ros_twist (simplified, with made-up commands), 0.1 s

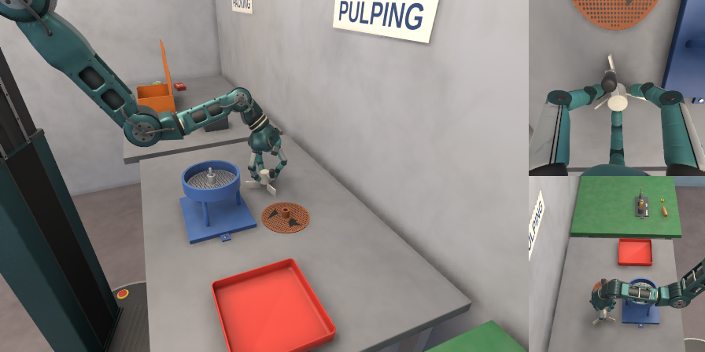R 548 110 56, 0 0 -100, -97 25 0, 45, tips 0 -31 152, 27 15 152, -27 16 152. Camera 501 -715 548, 5 85 -52, 100 -7 -2

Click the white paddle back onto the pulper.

twist: {linear: {x: 0.003, y: -0.002, z: -0.028}, angular: {x: 0.00, y: 0.00, z: 0.00}}
gripper: {position: 0.045}
thumb: {thumb_x: 0.000, thumb_y: 0.000, thumb_z: 0.000}
index: {index_x: 0.000, index_y: 0.000, index_z: 0.000}
middle: {middle_x: 0.000, middle_y: 0.000, middle_z: 0.000}
